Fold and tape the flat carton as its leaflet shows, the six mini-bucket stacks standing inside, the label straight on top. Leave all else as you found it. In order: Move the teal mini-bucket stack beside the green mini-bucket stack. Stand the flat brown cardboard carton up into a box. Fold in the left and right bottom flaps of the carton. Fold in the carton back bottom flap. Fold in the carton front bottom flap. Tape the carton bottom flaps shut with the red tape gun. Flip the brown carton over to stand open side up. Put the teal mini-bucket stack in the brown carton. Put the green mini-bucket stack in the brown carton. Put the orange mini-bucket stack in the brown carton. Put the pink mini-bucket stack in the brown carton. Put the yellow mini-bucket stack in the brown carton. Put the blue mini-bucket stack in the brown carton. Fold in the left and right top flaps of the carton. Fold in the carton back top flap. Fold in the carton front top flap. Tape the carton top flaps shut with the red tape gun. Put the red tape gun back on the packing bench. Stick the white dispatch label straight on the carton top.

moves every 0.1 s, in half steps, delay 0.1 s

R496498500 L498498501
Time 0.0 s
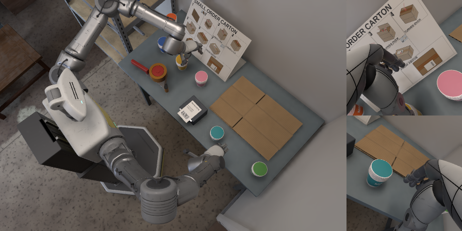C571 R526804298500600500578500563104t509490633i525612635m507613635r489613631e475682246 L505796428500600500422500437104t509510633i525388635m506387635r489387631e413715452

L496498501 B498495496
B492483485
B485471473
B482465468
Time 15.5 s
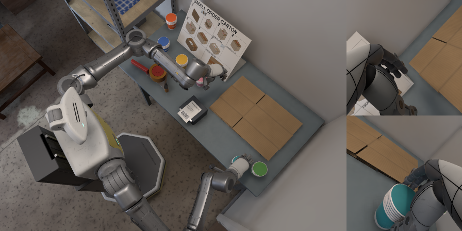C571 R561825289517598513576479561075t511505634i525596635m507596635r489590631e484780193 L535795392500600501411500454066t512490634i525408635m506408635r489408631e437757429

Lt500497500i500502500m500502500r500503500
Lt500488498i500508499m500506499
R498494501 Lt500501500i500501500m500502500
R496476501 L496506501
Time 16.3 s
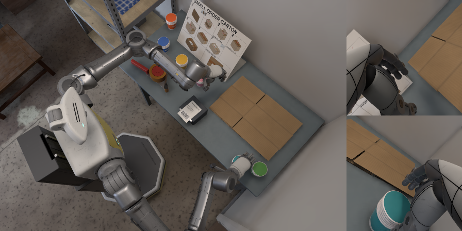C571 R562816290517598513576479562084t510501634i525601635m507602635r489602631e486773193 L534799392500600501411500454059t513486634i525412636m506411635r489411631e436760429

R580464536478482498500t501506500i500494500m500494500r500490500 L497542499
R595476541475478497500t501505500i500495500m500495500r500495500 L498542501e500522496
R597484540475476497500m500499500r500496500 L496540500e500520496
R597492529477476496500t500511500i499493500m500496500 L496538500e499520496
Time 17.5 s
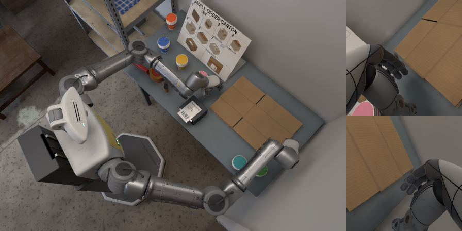C571 R619816299522595476544512589059t513514634i525588635m507588635r489589631e521768247 L534826392500600499411500455059t513487634i525412636m506411635r489411631e434775428

R504560499 L496520500
R499534498 L496510501
L498502501
hold
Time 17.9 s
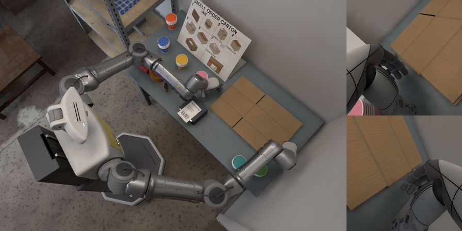C571 R622829299523594476544512589059t513514634i525588635m507588635r489589631e521773252 L534832392500600500411500455059t513487634i525412636m506411635r489411631e433779427

hold
hold
hold
R494496500
hold
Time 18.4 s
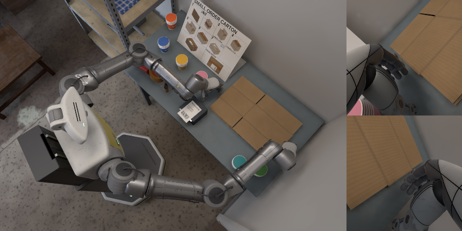C571 R622829299524594476544512589059t513514634i525588635m507588635r489589631e521773252 L534832392500600499411500455059t513487634i525412636m506411635r489411631e433779427

hold
hold
R496500500 L496500501
R496504501 L496504501
R496508501 L498508501e503498497
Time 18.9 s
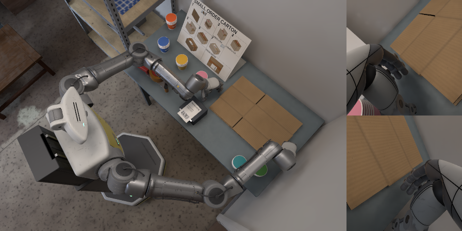C571 R621830299524594476544512589059t513514634i525588635m507588635r489589631e521774252 L534832392500600499411500455059t513487634i525412636m506411635r489411631e433779427

R496508501 L498510501
R494508502 L498510501
R494508502 L497510499
R496508501 L496510501
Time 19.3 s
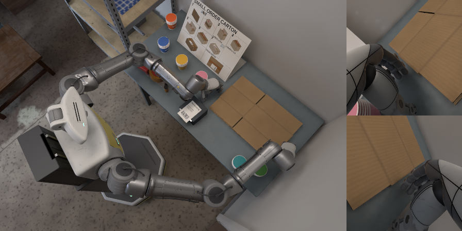C571 R621832299523594476544512589059t513514634i525588635m507588635r489589631e521775252 L534834392500600499411500455059t513487634i525412636m506411635r489411631e433779427

R496508501 L496510501
R496508501 L498510501
R496508501 L498508501
R496508501 L498510501
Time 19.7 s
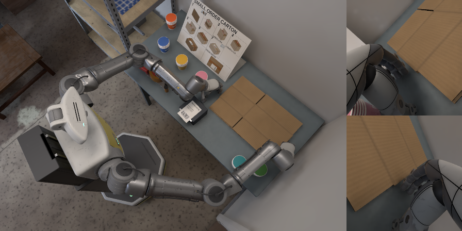C571 R621835299524594476544512589059t513514634i525588635m507588635r489589631e520776253 L534837392500600499411500455059t513487634i525412636m506411635r489411631e433781426

R496506501 L498510501
R496508500 L497510499
R494508500 L496508500
R494508502 L496510501
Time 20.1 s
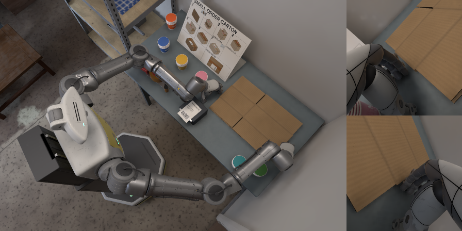C571 R622837299523594476544512589059t513514634i525588635m507588635r489589631e520777254 L534839392500600499411500455059t513487634i525412636m506411635r489411631e433782426

R496508501 L498510501
R496510501 L498514501
R496498500 L498498501
R497496499
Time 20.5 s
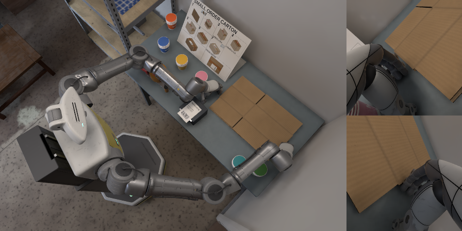C571 R621838300524594476544511589058t513514634i524587635m507588635r489589631e520778255 L534840392501600500411501455059t512487634i525412635m506412635r489411631e433783425

Ri501502500
hold
hold
hold
R493498503i501502501 L499500498
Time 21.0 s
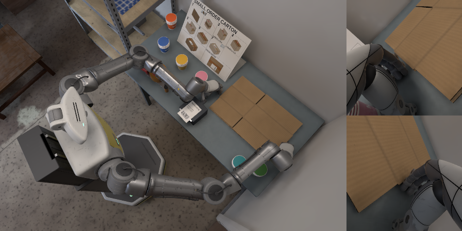C571 R622838299524594476544512589059t513514634i525588635m507588635r489589631e520777255 L534840392500600500411500455059t512487634i525411636m506411635r489411631e433783425

R490498506 L502500495
R487498509 L506498489
R484498515i501501500 L510498487m501499501
R483498517 L512498487
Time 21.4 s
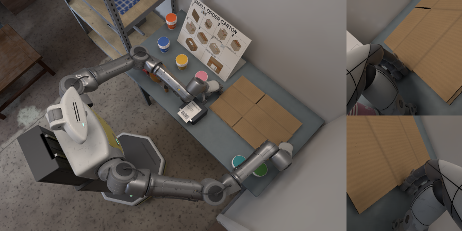C571 R620838301524594476544512589059t513513634i525589636m507588635r489589631e520778254 L535840391500600500411500455059t512487634i525411636m506412635r489411631e434783424

R482496520 L512498482
R482496520 L511500483
R483498517i504507500 L508500482i505494500
R486502514i504509500 L506500483i507493500
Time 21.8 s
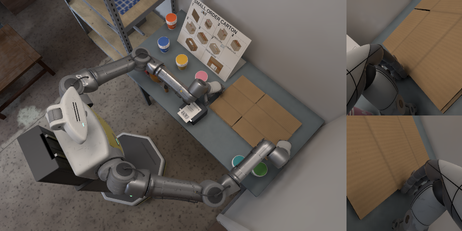C571 R619837303524594475545512588056t513513634i521583635m507588635r489589631e519779252 L538840390500600500412500453057t512487634i520416635m507412636r489411631e436783422

Ri505511500 Li508492500m500499500
R488500513499496503500i506512500 L506500483i509491501
R489494515i507514500 L506500483498506501500i509490501
R487488516i508514500 Li510490501
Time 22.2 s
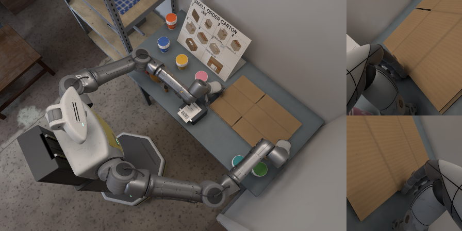C571 R618837303524594474546513588056t513513634i521582635m507588635r489589631e519779252 L538840390500600501412500452057t512487634i520416635m507411636r489411631e437783421

R486480518i508516500 L505498481i511490500
R485476521501494504500i509516499 Li512489500m500498500
R485476523i510517499 L505498481i512488500
R484480525i511518499 Li513488500
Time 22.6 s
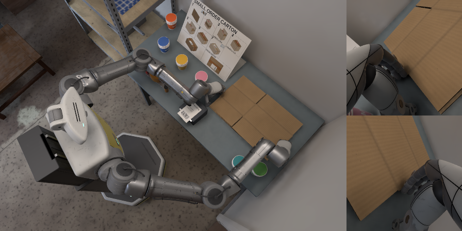C571 R618834302523593473546514588056t512513634i521583635m507588635r489589631e520777251 L538840390499600501413500451058t512487634i521415635m507411635r489411631e437783420

R484484525i512519499 L507498480i513488500m500499500
Ri513520499 Li514487500
Li515486500
R484496525i514520499 Li516486500m500501500
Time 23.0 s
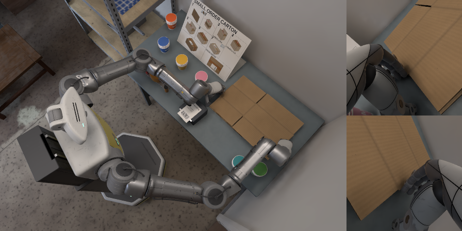C571 R618831302523593472547515587057t512513634i521585635m507588635r489589631e520776251 L538840390499600501413500451058t512487634i521415635m507410635r489411631e437783420

Ri515521499 Li516485500
L507498478i517485500
R479498529i516521498 L510498475i518485499
R478498532i517520498 L511500474i519485499
Ri518521498
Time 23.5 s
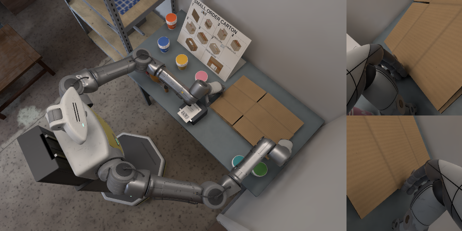C571 R618831302523593472548515587058t512513634i522586635m507588635r489589631e520776251 L538840390499600502413500450059t512487634i521414635m507411635r489411631e437783420

Li521484499
Ri519522497 L510498475i521484498
Li522483498
Ri520523497
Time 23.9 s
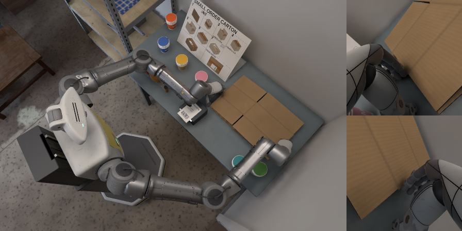C571 R618831302523593472548514586058t513513634i522586635m507588635r489589631e520776250 L538840390499600502414500450059t512487634i520413635m507411635r489411631e438783419

Ri521523497 L510490475i522484498
R483502528i521524496 L508478476
R484508525i521524496 L508462476
R483512524i521524496 L507450474i523490499e511470502
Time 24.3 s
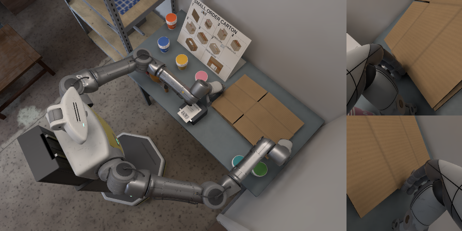C571 R618832302523593472548515587058t513513634i523587635m507588635r489589631e520776251 L538838390498600501414499449062t512487634i519407635m506410635r489411631e438782420

R483518524i521523496 L509438473i523491499
R487524522i521523496 L509430473i522493499
R491518521 L507422478498514494500i522495499
R489508521 L500420483502514493500i522497499
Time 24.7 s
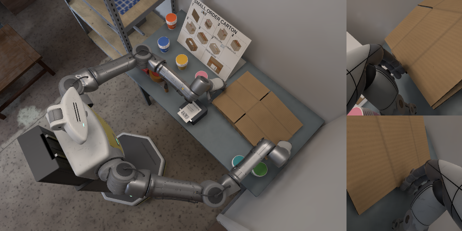C571 R619837301523593471548515587059t513513634i527589636m507588635r489589631e520778252 L539825389499600502414500449064t512487634i519404635m506410635r489411631e439776422

R479500529508490505500i517522496 L494418490503512492500i520499500e504460511
R468502538513492510500 L491424493505508492500i516500500e501462513
R459504550519492516500i514519496 L489430498507506491500i512498500e499466513
R453504557523492521500i512518496 L485434501507504491500i511496499e495470515
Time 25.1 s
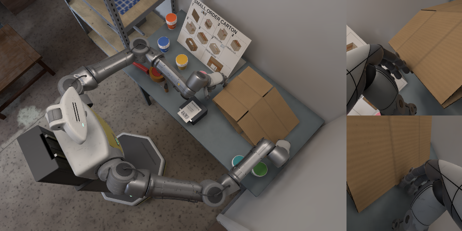C571 R616837304520595477546512588061t513513634i531592636m507588635r489589631e519779253 L537808390506600507414509450060t512487634i530411635m507411635r489411631e438768425

R446506561526492522500i511517496 L482438505506502489500i509494499e493474516
R443504565526494524500i509515497 L481444507508500488500i507493500e489478517
R442502565523494521500i508513498 L485450506509500490500i506491500e494480511
R442498565520494518500i506510498 L489454500507498491500i504492500e503480501
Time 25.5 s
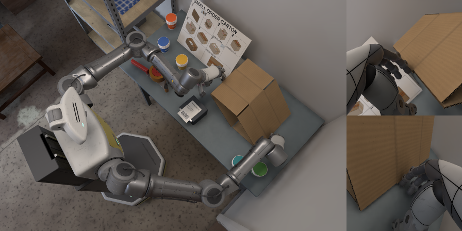C571 R607839315505600493545504589063t512513634i531596635m507588635r489589631e519781252 L534794393516598514416521449059t512487634i533412635m507411635r489411631e436762430

R445494562517494515500i505509499 L497460493506498493500i502494500
R449492556513494512500i504506499 L503464486505498496500i501497501
R459492544513496510500i502505500 L516468475503498497500i500501501
R469492531512496508500i501503500 L527472464501496497500i499505501
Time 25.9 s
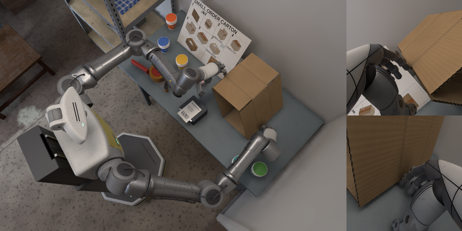C571 R596839326496600503543499590064t512513634i531598635m507588635r489589631e518784252 L534784392522595520420529447064t512487634i532402635m507411635r489411631e437757430

R483494517512496508500i500501500 L539474451i498508501
R493494509512498508500i499500500 L549478443501500502500i497509500e548474434
R497496503509498507500i499498500 L553484437i497509500
R498498501507498506500i498498500 L551488437i497509500
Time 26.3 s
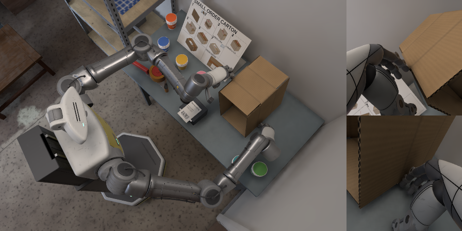C571 R594839329490599510543495590063t512513634i529596635m507588635r489589631e517785252 L544779382523595521422531446062t512487634i529406636m507411635r489411631e445753419

R499498498i498497500 L542494447i497508500
Ri497497500 L529500463i497508500
Ri497496500 L514502482
Ri498496500
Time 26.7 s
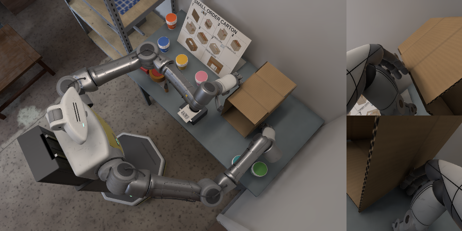C571 R594839329488599512542494591061t512513634i526592635m507588635r489589631e517785253 L552777372522595521422531446060t512487634i525411636m507411635r489411631e452750406

L498504501498500501500
L497504499
R497498499 Li500505499
hold
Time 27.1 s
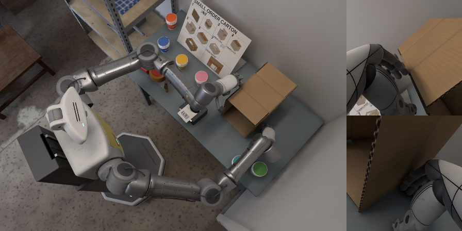C571 R594839329488599512542494591059t512513634i525589635m507588635r489589631e517785253 L553777372523595521422531445059t512487634i524412636m507411635r489411631e453750405

R500498500
Li500503500
R498498501 Li500502500
hold
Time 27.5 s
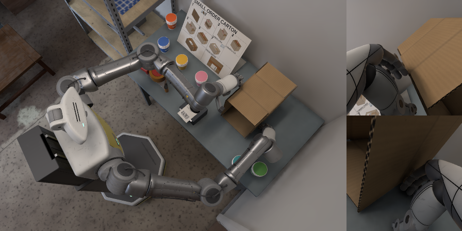C571 R595839329488599512542494591059t512513634i525589635m507588635r489589631e517785254 L553777372523595521422531446059t512487634i524413635m507411635r489411631e453750405

Li501502500
Li501502501
R499494498503502501500 Li501501501
R502486493508504503500
R501476491515510505500
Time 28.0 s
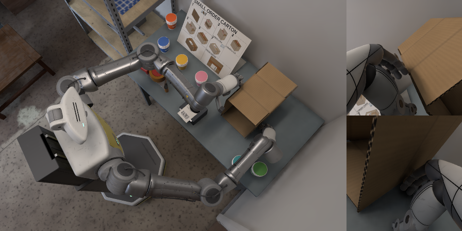C571 R595839329487598513543493590059t512513634i525589635m507588635r489589631e517785254 L553777372523595521422531446060t512487634i525411636m507411635r489411631e453750405

R495464493522516507500
R489456500525518510500e490502463
R484456504528520511500 Li500504500
R485454506528520513500
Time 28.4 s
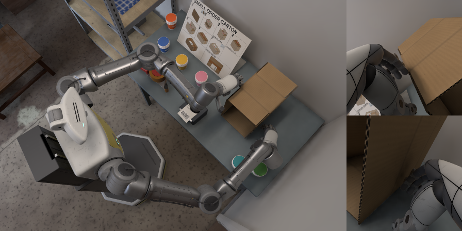C571 R594831328484594530554483583059t512513634i525589635m507588635r489589631e516786246 L553777372523595521422531446060t512487634i525410636m507411635r489411631e453750405

R484454504528520513500
R487454505528518511500 L496508501497500499500i500505499
R488454502527518509500 L495518504492502495500
R489458504520514507500 L496534506486502491500
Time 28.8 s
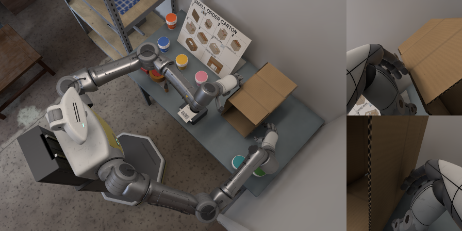C571 R591821330483584551567472569059t512513634i525589635m507588635r489589631e512788238 L553777372525595520422532445060t512487634i525410635m507411635r489411631e453751406

R490464508510506505500 L495552510478504487500e476552537
R493476509 L494568513473506485500i500512500e470566544
R497490510 L496586519469506486500i499515501e465582542
L502600521467506491500i497520501e464586533
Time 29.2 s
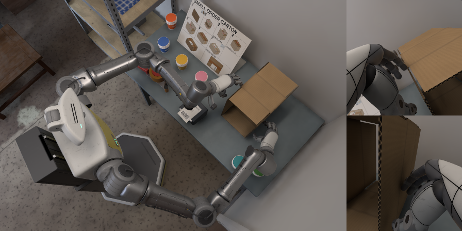C571 R589814330483580557571469564059t512513634i523589635m507588635r489589631e511788234 L551781372542590506426538444066t512487634i529398633m507411635r489411631e448759414

R500506511 L508610521466504496500i494528502e463584525
Ri502501500 L509576512466504490500i497515500
R491492499 L491546499468504484500
R487488499 L487540494477504485500i500499500
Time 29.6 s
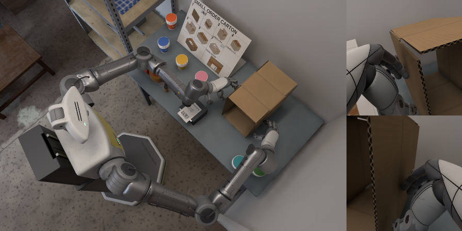C571 R591815332482580557571470564059t512513634i524588635m507588635r489589631e511789234 L553800375551585484428532438054t512487634i524423635m507411635r489411631e439777420

R490492502 L494540496486502492500i501496501
R491494504 L498526494495502498500i501494501
R487486499 L494500490i502492501
R478472493 L483476483i502491500e503488503
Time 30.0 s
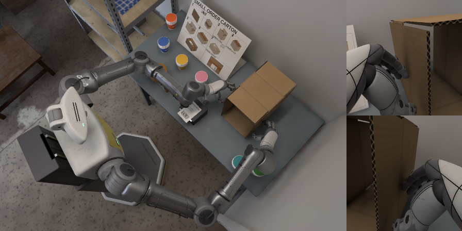C571 R589814332483580557571470563059t512513634i524588635m507588635r489589631e511788233 L552806373555580477429530436055t512487634i523420635m507411635r489411631e434787421

R469458486 L474460478i503492500e506482504
R464452484i503501501 L472454477i503494500e506480504
R464450484500500500500 L474456476500504500500e506480504
R464454484500502500500i504501501 L476462477500506500500
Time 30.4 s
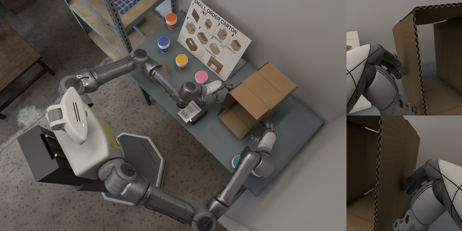C571 R584806328484580557571469563059t512513634i524588635m507588635r489589631e509785226 L548799370556580477429530436060t512487634i524410635m507411635r489411631e435785422

R460458481500502500500 L472470478500508500500
R456460481500502500500i504502500 L471474479500510500500i503501500
R453462479501504502500 L469476480499510503500i503502500
R452464482498504505500i504503500 L469476480498510505500
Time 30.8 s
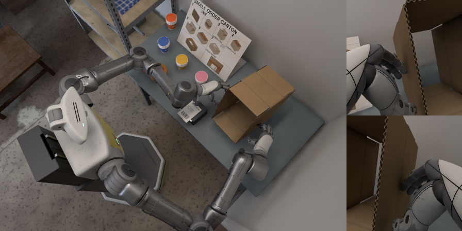C571 R577797323486580558574470560058t512513634i524587636m507588635r489589631e505780217 L542793366554580474427530439061t512487634i524409635m507411635r489411631e434783424

R454464481494504507500 L471474479496510506500i503502501e499480513
R455464483493504509500 L471474481493512509500i504502501
R455464483492504512500i503502500 L471472481492512512500i504502501
R455462483492504514500 L471470481491512514500
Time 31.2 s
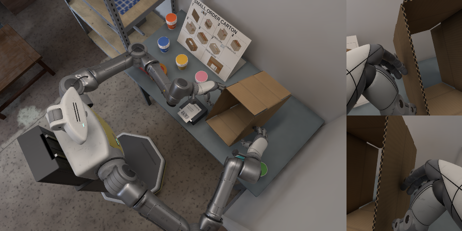C571 R569790318485582555579477557059t512513634i525589636m507588635r489589631e502773208 L536789363548581468422523441060t512487634i524411636m507411635r489411631e433780427

R454464481491504516500 L471468481491512514500
R452468482489504517500 L469470480491512514500
R450474481488504518500i503501500 L466474479489510517500i503499500
R447480480489502517500e489450483 L464476478489510517500
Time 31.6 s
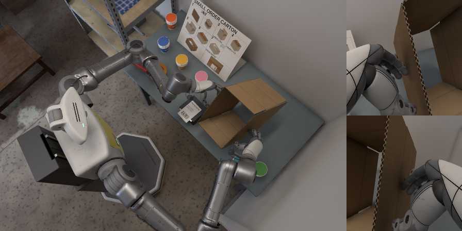C571 R560783313478583551584490553060t512513634i525590636m507588635r489589631e499763203 L530784360537583459417510445059t512487634i525413636m507411635r489411631e433775429

R447480480489502517500i503500500 L464476478491510516500i503498500
R446480478491502514500 L460476475492510514500
R446482478492502514500i503499500 L458478473494508511500i503498500e502478506
R452484480495500510500 L458482475495506508500
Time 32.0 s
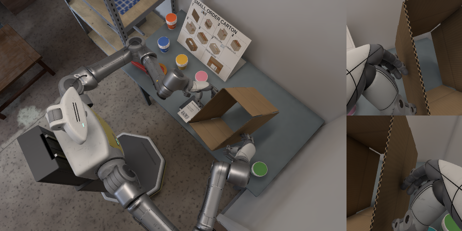C571 R550780307471584546587503550060t512513634i525590635m507588635r489589631e495752197 L522780355526584452414497448059t512487634i525412636m507411635r489411631e433771430

R460488485 L466486479498506505500
R471492492499496503500i502500500 L477490485499504503500i503498500
hold
hold
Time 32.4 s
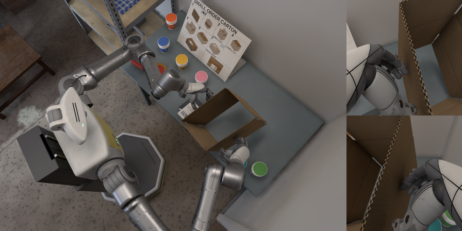C571 R543778304468584544587507549059t512513634i525588635m507588635r489589631e490743193 L516778352522584450414492449060t512487634i525411635m507411635r489411631e433769431

L496496495i502499500
R494498502500498500500 Li502500500
hold
hold
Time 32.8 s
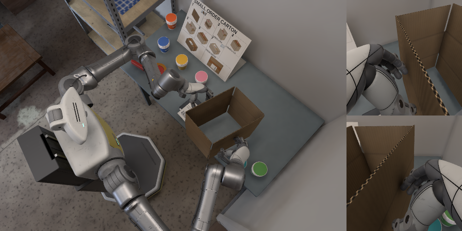C571 R544778304468584544587507549059t512513634i525588635m507588635r489589631e490743193 L516778352522584450414492449060t512487634i525410635m507411635r489411631e433769431

hold
Ri502501501 Li502501500
hold
hold
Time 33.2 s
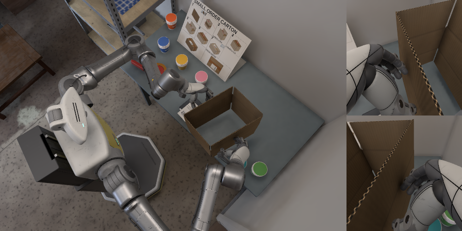C571 R544778304468584544587508549059t512513634i525589635m507588635r489589631e490743193 L516778352522584450414492449060t512487634i525411635m507411635r489411631e433769431

Ri502501500
hold
Li502500501
hold
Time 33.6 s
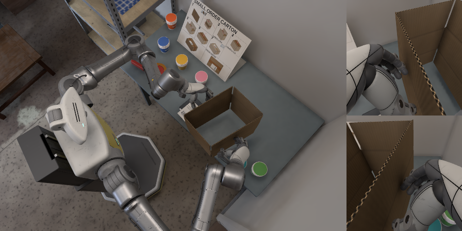C571 R544778304468584544587508549059t512513634i525589636m507588635r489589631e490743193 L516778352522584450414492449059t512487634i525412635m507411635r489411631e433769431

Ri502500500
hold
hold
hold
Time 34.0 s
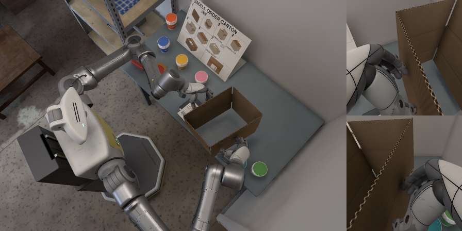C571 R544778304468584544587508549059t512513634i525589635m507588635r489589631e490743193 L516778352522584450414492449059t512487634i525412636m507411635r489411631e433769431

hold
Li502499500
hold
hold
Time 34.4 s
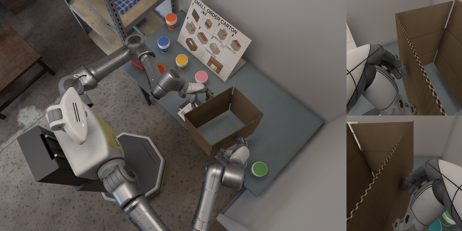C571 R544778304468584544587508549059t512513634i525589635m507588635r489589631e490743193 L516778352522584450414492449059t512487634i525412636m507411635r489411631e433769431

hold
hold
Li502500499
Ri503500500
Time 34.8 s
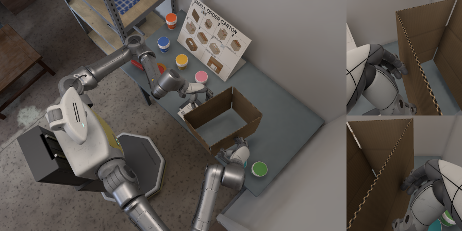C571 R544778304468584544587508549059t512513634i525589635m507588635r489589631e490743193 L516778352522584450414492449060t512487634i525411636m507411635r489411631e433769431

hold
hold
hold
Li502499501
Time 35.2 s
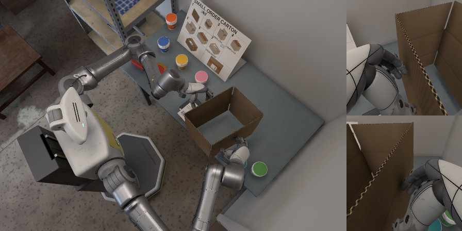C571 R544778304468584544587508549059t512513634i525588635m507588635r489589631e490743193 L516778352522584450414492449059t512487634i525412635m507411635r489411631e433769431

hold
hold
hold
hold
